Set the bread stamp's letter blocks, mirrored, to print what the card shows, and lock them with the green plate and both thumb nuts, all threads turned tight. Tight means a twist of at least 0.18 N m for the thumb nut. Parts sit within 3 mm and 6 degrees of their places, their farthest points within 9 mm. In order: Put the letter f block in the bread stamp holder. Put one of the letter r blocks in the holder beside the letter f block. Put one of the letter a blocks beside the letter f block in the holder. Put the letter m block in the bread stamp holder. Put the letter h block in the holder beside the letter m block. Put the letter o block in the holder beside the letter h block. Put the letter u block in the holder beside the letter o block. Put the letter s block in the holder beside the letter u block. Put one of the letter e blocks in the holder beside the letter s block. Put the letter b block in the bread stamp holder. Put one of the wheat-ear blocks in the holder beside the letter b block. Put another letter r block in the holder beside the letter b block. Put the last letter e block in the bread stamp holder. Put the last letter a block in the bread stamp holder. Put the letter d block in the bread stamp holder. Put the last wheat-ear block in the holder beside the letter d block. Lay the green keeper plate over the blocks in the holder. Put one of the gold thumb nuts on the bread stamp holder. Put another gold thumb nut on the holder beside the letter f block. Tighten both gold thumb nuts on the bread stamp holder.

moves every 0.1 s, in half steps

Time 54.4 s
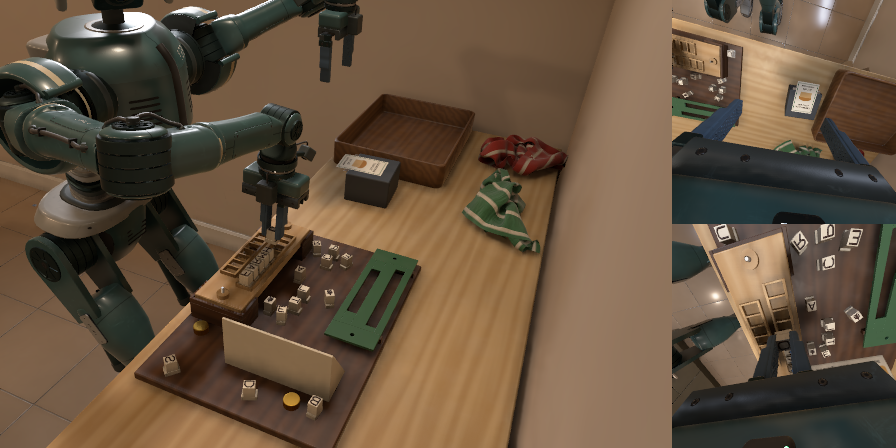C534 R482650461493600497591505459017e447582401 L509597541500600499537501593110e490573606

R500534500500498500500
R500524500
R502514502500500500500
R506506501
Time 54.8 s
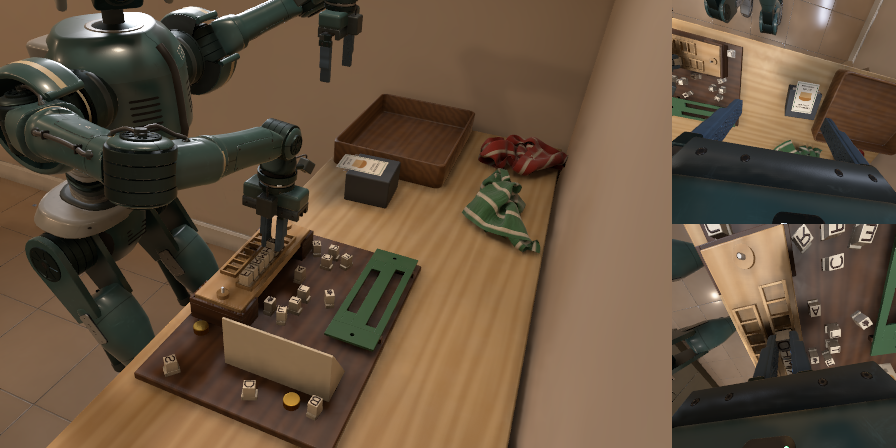C534 R483656461493600497591505460017e448585401 L509597541500600499537501593110e490573606

R504504499502500498500
R500506500503500493500
R500510498505500491500
R498510498505500491500
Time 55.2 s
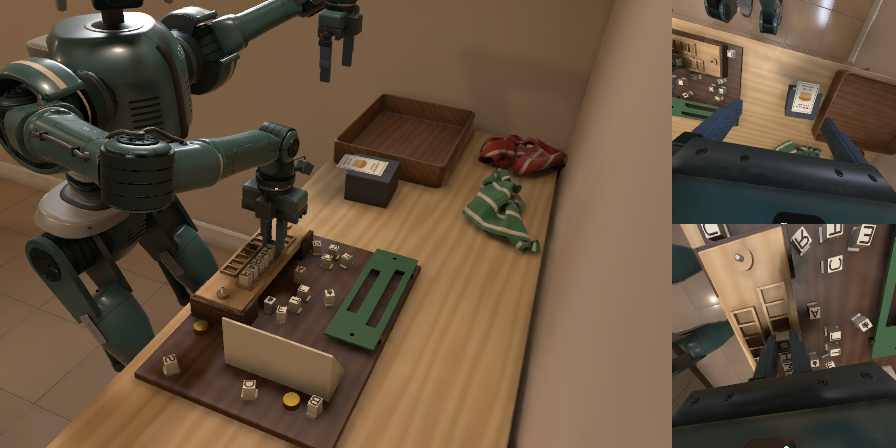C534 R483657461496600499591503460017e447586400 L509597541500600499537501593110e490573606

R500506498503500495500
hold
R500502500
hold
R500502500500500500510
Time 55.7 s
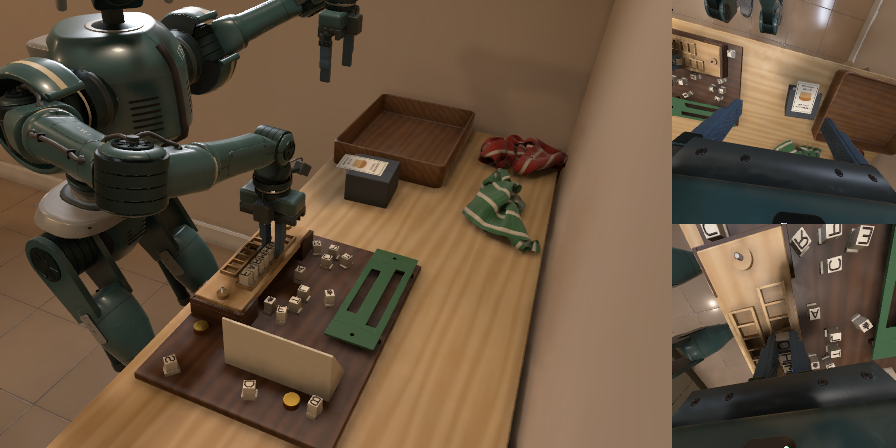C534 R483658460499600501591501460017e446586398 L509597541500600499537501593110e490573606

R500500500500500500509
R500498500
R500482500
R500466502
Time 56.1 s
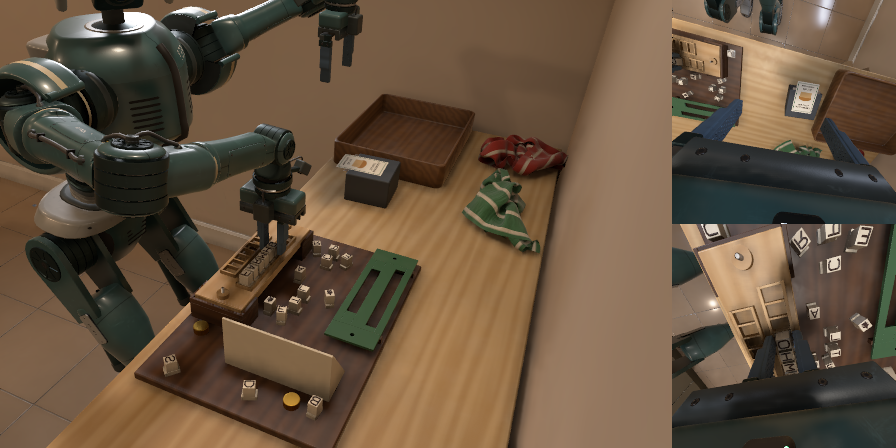C534 R483657460499600501591501460026e445586398 L509597541500600499537501593110e490573606

R500458516
R501458536
R503474564
R503490592e552486569
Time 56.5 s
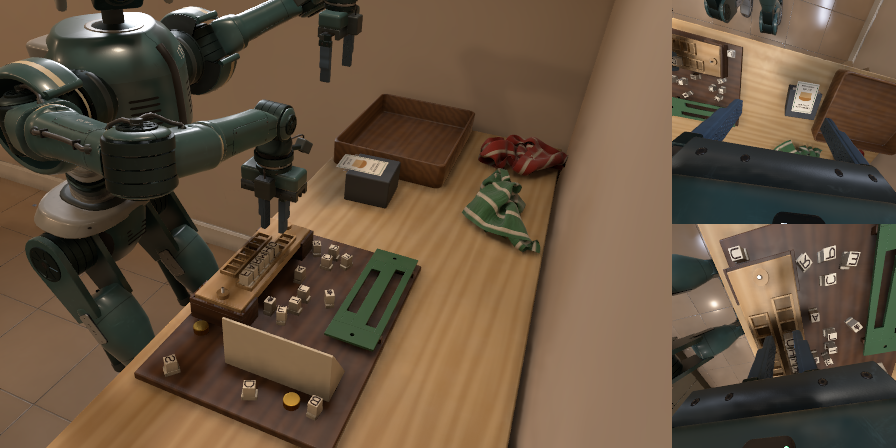C534 R483649468499600501592501460026e449582403 L509597540500600500537501593110e490573606

R504500609500502500500
R504502611
R504512598
R503526578
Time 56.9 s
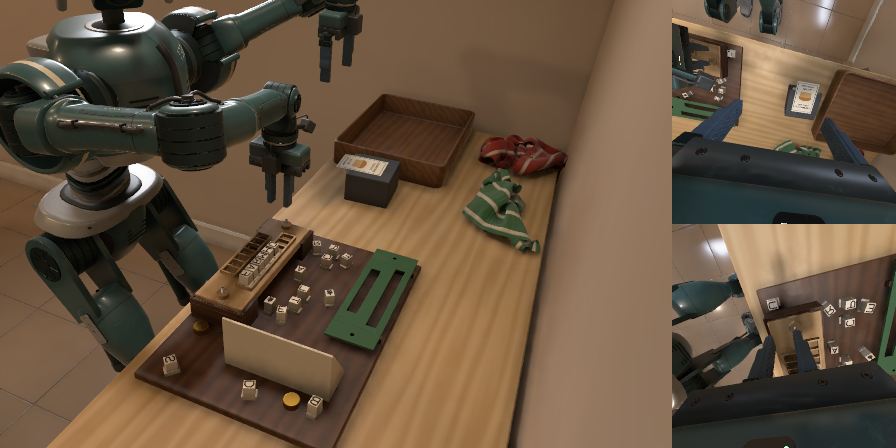C534 R484650492499600500591501459026e460581422 L509597541500600500537501593110e490573606

R501550546
R501570522
R501564506
R500546500
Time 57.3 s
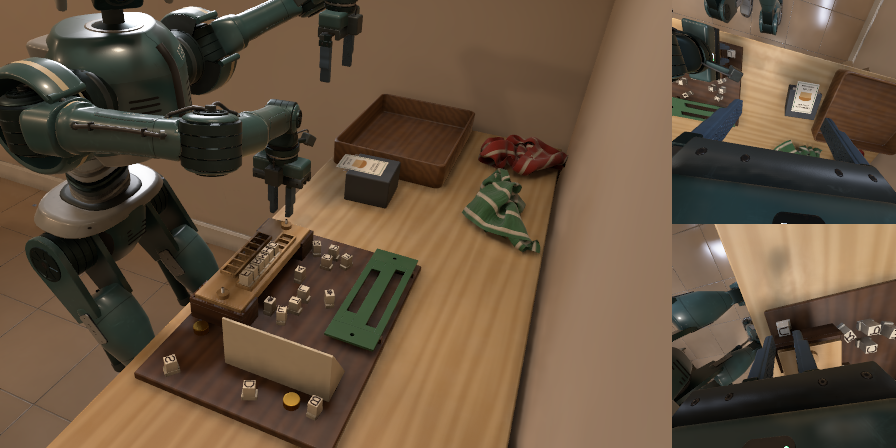C534 R484662498499600500591501459026e464588429 L509597541500600500537501593110e490573606

R500524498
hold
R500500500
hold
R500502500
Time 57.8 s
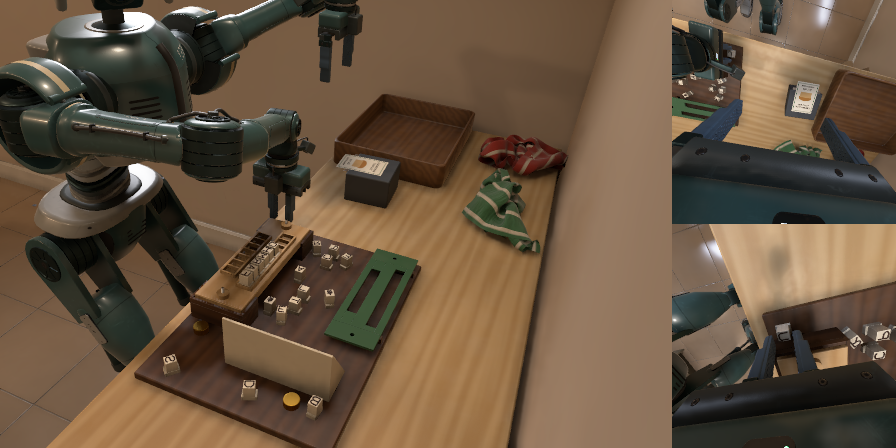C534 R484665498499600500591501459026e464590429 L509597541500600499537501593110e490573606

R500516500
R500530500500502500500
R500528500
R500518500
